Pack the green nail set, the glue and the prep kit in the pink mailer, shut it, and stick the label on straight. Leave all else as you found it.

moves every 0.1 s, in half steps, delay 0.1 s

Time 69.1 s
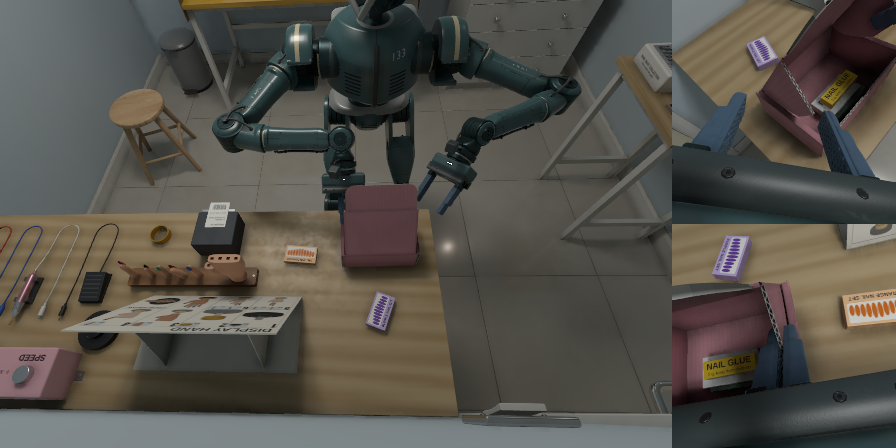C560 R497702359500570428400499499002e423667411 L552690362444553436446535576073e645668437

L493502497488534490500
L494502499488534490507e499488496
L494502499489536492500
L495500497489536492508
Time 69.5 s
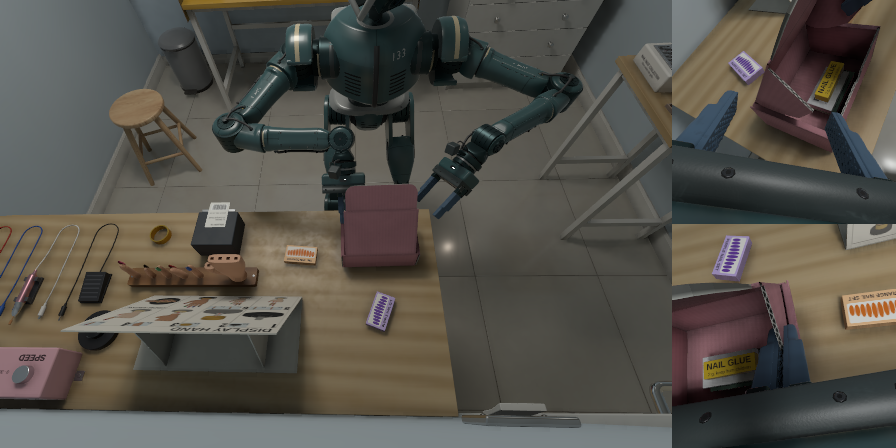C560 R497702359500570428400499499002e423667411 L551690361433552447468545583088e645667437

L495502497488536490500
L496502499489532492504
L496502501491528493500
L496502501493520495500
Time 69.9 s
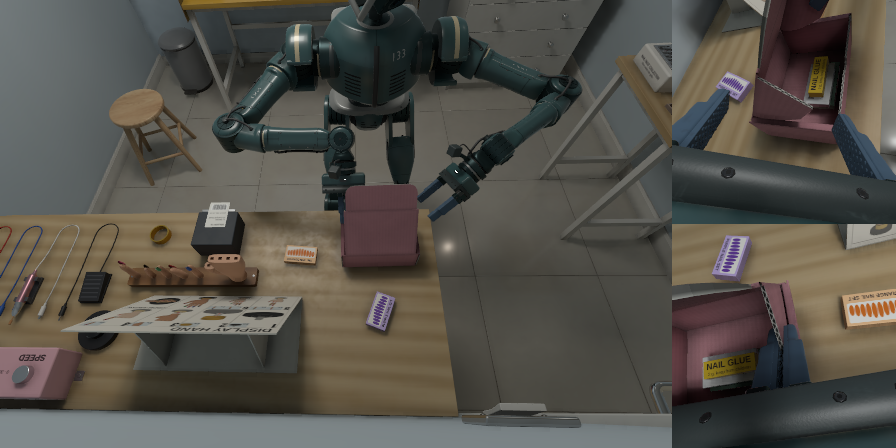C560 R497702359500570428400499499002e423667411 L550690360425553460492553584100e644667435

L498500500
hold
hold
hold
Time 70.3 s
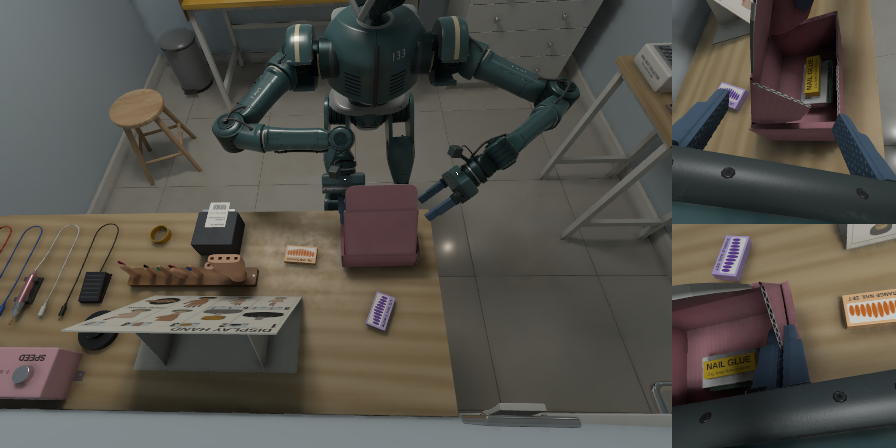C560 R497702360500570428400499499002e423667411 L549690361423553465501556583100e643668434

L488512490
L472522480500500500497
L462528478
L460528480500500500497
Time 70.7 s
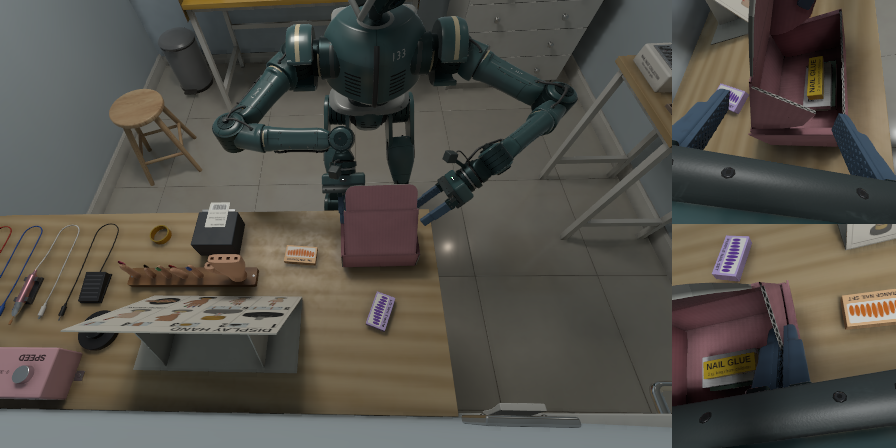C560 R497702359500570428400499499002e423667411 L546693358423553465501556583097e641670431

L465526483
L471522486
L482512491
hold
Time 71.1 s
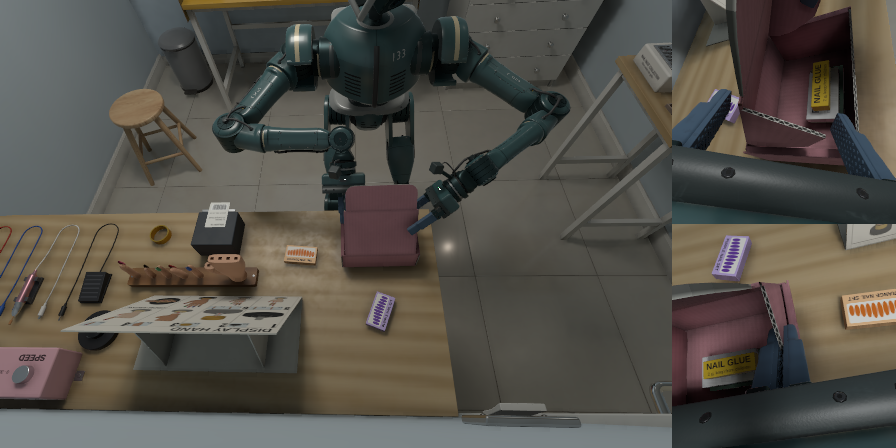C560 R497702359500570428400499499002e423667411 L539698355423553465501556583096e636672425

hold
L500500502500500500465
hold
L500500500
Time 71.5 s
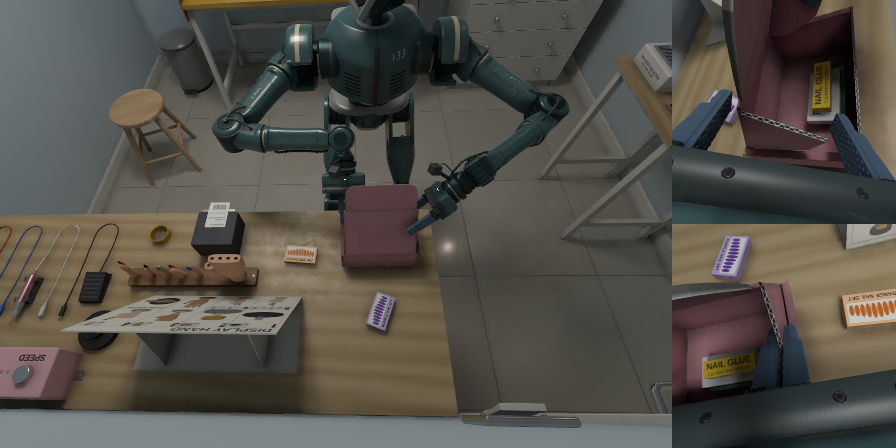C560 R497702359500570428400499499002e423667411 L538698354423553465501556583090e635672425

hold
hold
hold
hold
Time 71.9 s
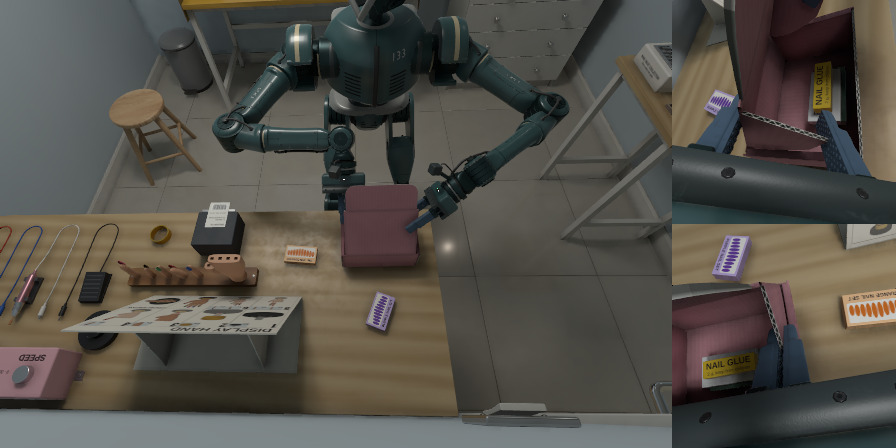C560 R497702360500570428400499499002e423667411 L538698354423553465500556583065e635672425

hold
R500500498500500500514 L500500502500500498495
hold
hold
hold
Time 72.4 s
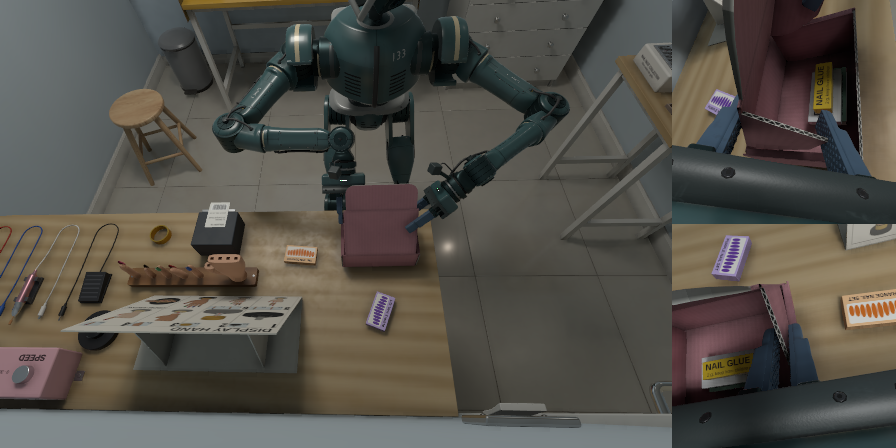C560 R497702359500570428400499499015e423667411 L538698354423553464500556583065e635672425

R500488514e496486501
R500466536
R493446544500494500500
R483440535502484502500
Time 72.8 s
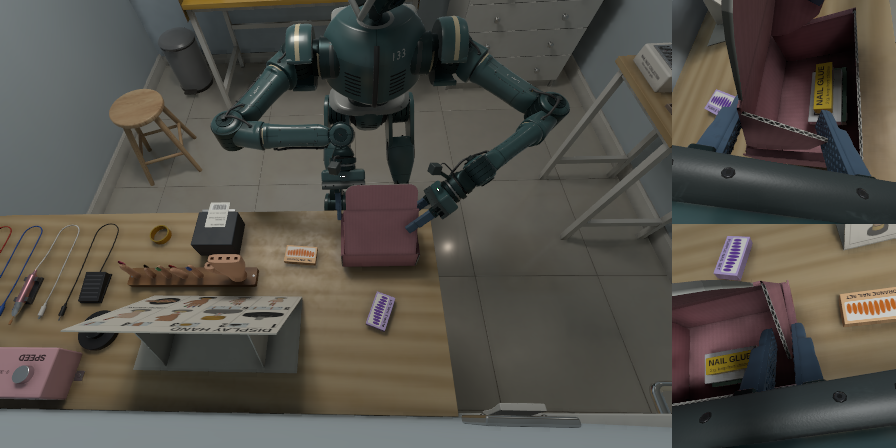C560 R497699363500569428400499499016e422664412 L538698354423553464500556583065e635672425

R472442517503474504503
R465448498503468504500
R461454484503464504500
R460454480505462503500
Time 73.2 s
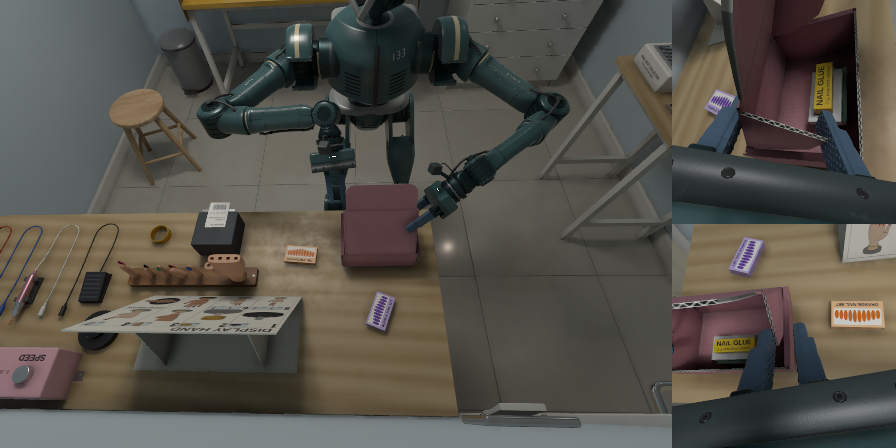C560 R492687367511571430402498483019e413659418 L538698354423553464500556583065e635672425

R462456480505462503504
R465456481503462504500
R472460480503462506506
R484464476505462505500
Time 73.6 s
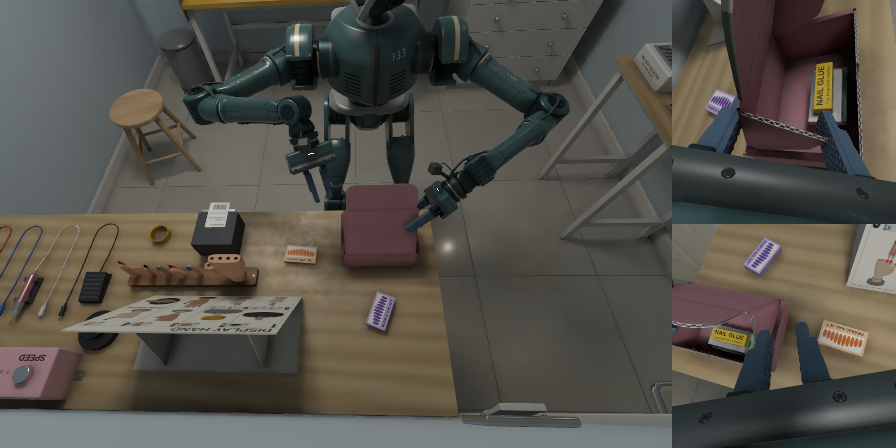C560 R484677363527573437410497457023e403656428 L538698354423553464500556583065e635672425

R496466472505462503507
R505470471503462504500
R511470468503462504507
R513472468503462506500
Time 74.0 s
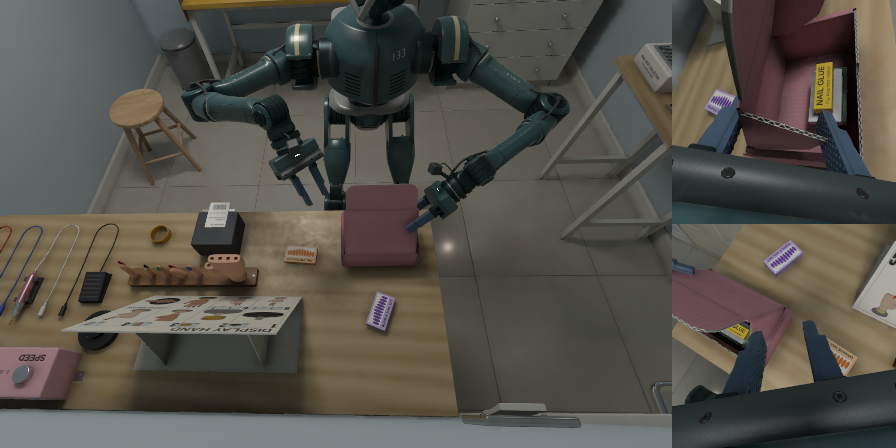C560 R482670357541576449425496434036e404655428 L538698354423553464500556583065e635672425

R513472469503462506506
R513472469503462504500e539482463
R522474472503464504507
R533478476503464504500
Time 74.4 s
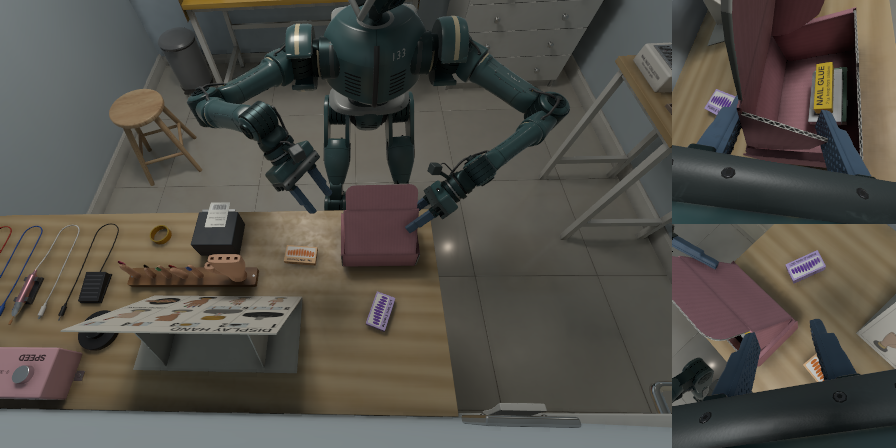C560 R485664350551578464446496416049e411652421 L538698354423553464500556583065e635672425

R552486483505462503507
R571492490505462503500
R586496496503462504506
R595498499503464504500
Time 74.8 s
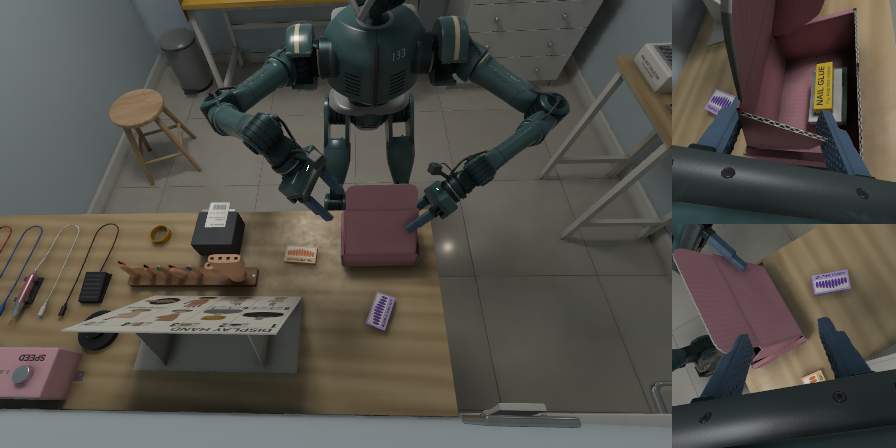C560 R495660347557580482471498404063e424649411 L538698354423553464500556583065e635672425

R591500501503466504505
R577502502503472504500
R551502500500482502500
R522500500500492500500
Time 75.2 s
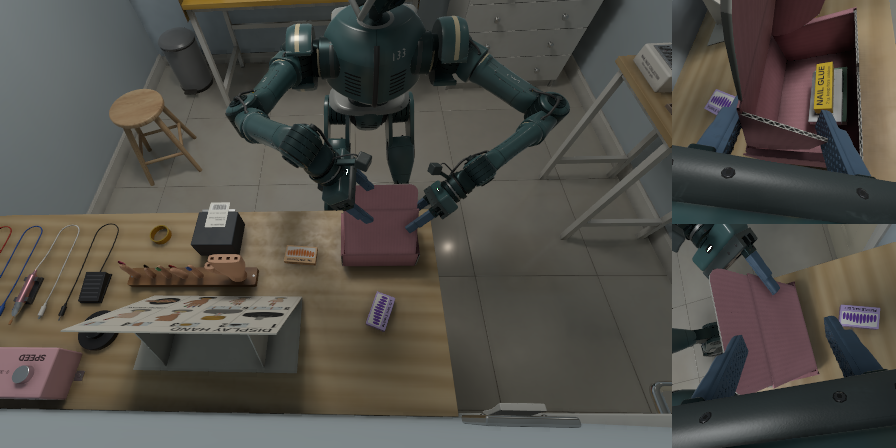C560 R513660347557582498496500400074e442646404 L538698354423553464500556583065e635672425

hold
hold
R500500500
R511512502
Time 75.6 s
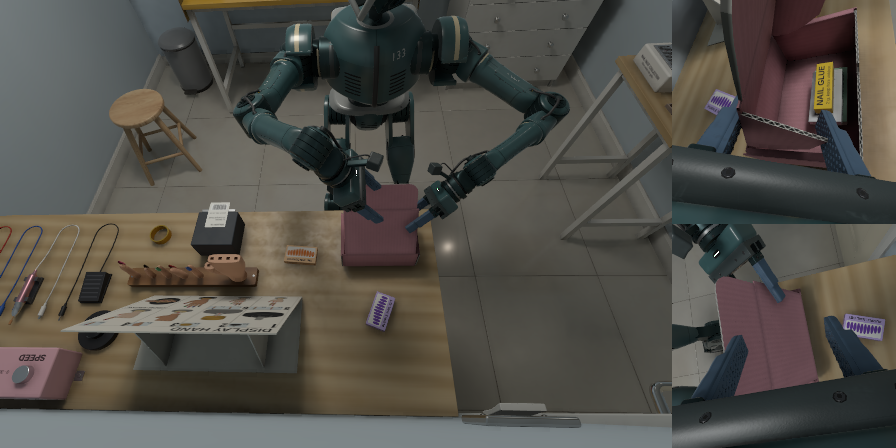C560 R516660347557582500499500400074e445646403 L538698354423553464500556583065e635672425

R528534510
R539550516
R540554522500498500500
R531548527
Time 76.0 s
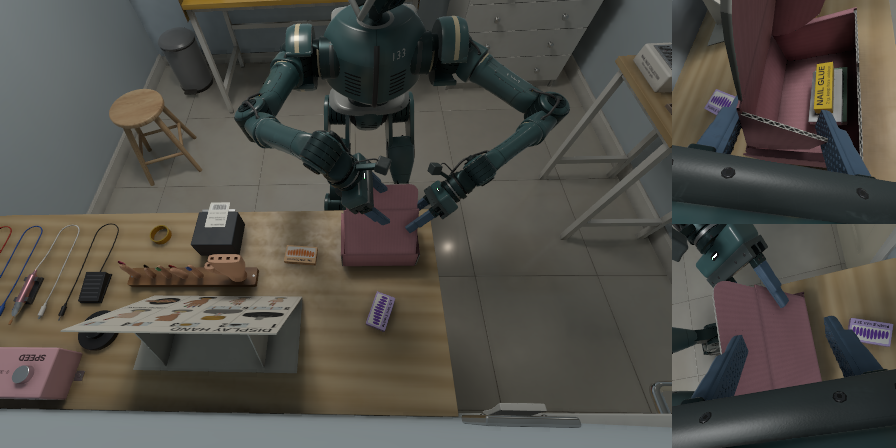C560 R521666349557582500499500400074e445649402 L538698354423553464500556583065e635672425

R516538534
R503532534
R499538531
R500544524 L502500498502500500500
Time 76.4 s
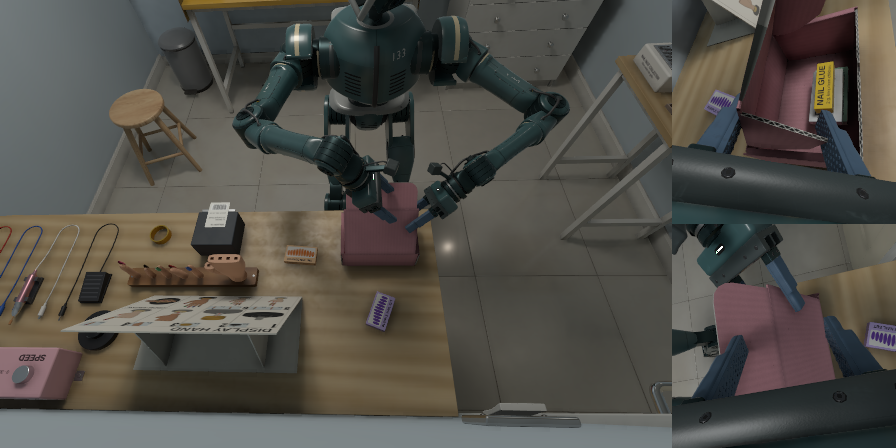C560 R525674355558582500500500400074e441655403 L538698355423553464500556583065e635672425

R501552516 L502498498
R499554506500500502491
R498554500
R497552494498500500473
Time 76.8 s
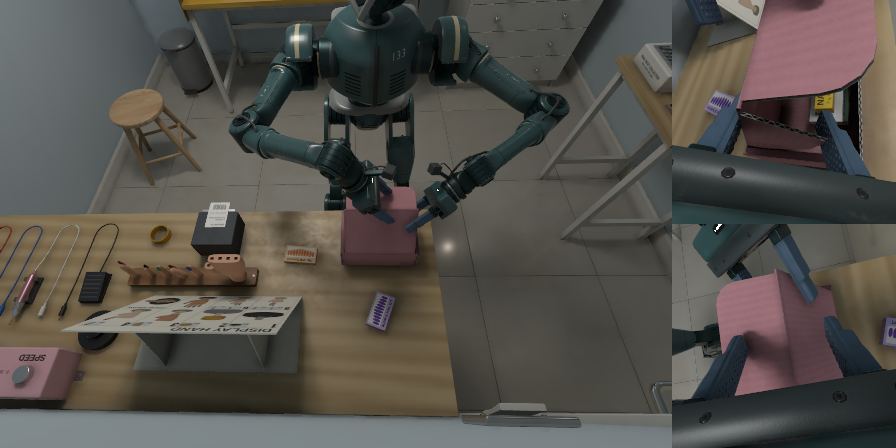C560 R526683359558582500500501400071e438660404 L538699354423553464501557582065e635672425

R497546492
R499534494
hold
hold
